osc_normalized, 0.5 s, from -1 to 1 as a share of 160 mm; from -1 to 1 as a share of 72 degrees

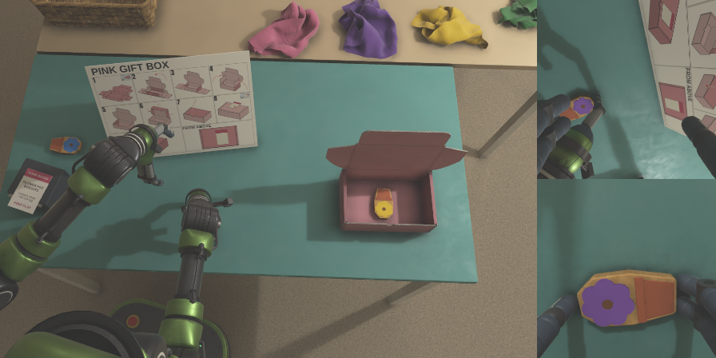R 465 -111 16, 0 0 -100, -85 -53 0, 93, tips 0 -56 145, 12 55 146, -12 54 146. L 537 3 212, 20 -11 -97, 98 3 20, 105, tips 0 62 145, 12 -60 147, -12 -61 147. Base. Camera 158 -392 1309, 34 11 -93, 30 -96 0

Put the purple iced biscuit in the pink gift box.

[-0.001, -0.003, 0.017, 0.000, 0.000, 0.000, -0.12, 0.000, 0.062, -0.001, 0.000, -0.050, 0.001, 0.000, -0.047, 0.000, 0.008, -0.008, 0.009, -0.015, 0.003, 0.014, -0.67, 0.000, 0.000, 0.000, 0.000, 0.000, 0.000, 0.000, 0.000, 0.000, 0.000, 0.000, 0.000]
